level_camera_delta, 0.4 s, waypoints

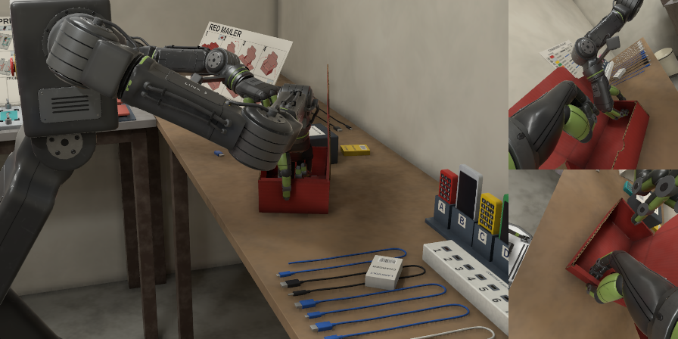R 66 628 1529, -1 95 -32, 2 32 95, 6, tips 16 38 122, 23 59 123, 6 59 124, -10 41 62, -21 40 56. L 37 517 1623, 35 88 -34, -55 48 68, 0, tips 21 -44 80, 17 -48 124, 6 -44 75, -10 -40 66, -22 -39 59. Base. Camera 1471, 0 35 94, 100 1 0

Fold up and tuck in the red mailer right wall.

R500510499503512500494t501508497i500498500m500493498r500501496l500500497 L544524528504532507500t500500500i500500500m500501500r500500500l500500500 B500500500
